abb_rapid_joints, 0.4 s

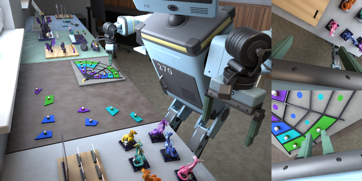R joints 117 145 -94 137 -92 84 -150, 117 -534 870, 1 1 -100, -61 -80 -1, 22. L joints 34 111 12 118 116 -93 31, 368 429 1050, 0 0 -100, 0 -100 0, 110. Torso joints 369. Base. Camera 834 655 1388, -55 -70 -46, -80 60 3
T_ROB_R: MoveAbsJ [117.3,144.7,-94.4,137.5,-92.4,84.3,-149.9], vmax, fine, tool0;
T_ROB_R: g_MoveTo 21.6;
T_ROB_L: MoveAbsJ [34.0,111.0,11.6,118.3,116.0,-93.4,30.5], vmax, fine, tool0;
T_ROB_L: g_MoveTo 110.0;
Set_torso [369.3];
Set_base [0.0,0.0,0.0];

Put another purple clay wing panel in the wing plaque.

T_ROB_R: MoveAbsJ [118.2,128.2,-93.0,133.6,-91.8,86.0,-140.7], vmax, fine, tool0;
T_ROB_R: g_MoveTo 39.6;
T_ROB_L: MoveAbsJ [33.7,111.0,11.5,118.4,115.8,-93.1,30.5], vmax, fine, tool0;
Set_torso [371.0];
Set_base [-0.1,-0.1,0.0];
